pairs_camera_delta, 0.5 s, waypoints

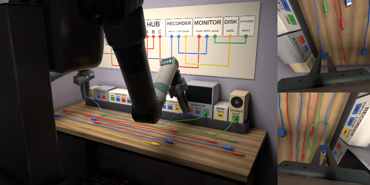R 240 99 1316, 37 88 31, 40 -45 80, 20. L -337 23 1680, -4 82 57, -62 43 -66, 20. Base. Camera 515, -3 -97 -24

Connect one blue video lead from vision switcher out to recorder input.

R: position x=-63 y=-30 z=+43 rotation rx=-4.0 ry=-35.1 rz=-8.3 grip=-20 | L: position x=+116 y=-7 z=-70 rotation rx=-0.9 ry=+34.5 rz=+11.5 grip=-20 | base forward=+0 left=+0 turn_left=+0.0
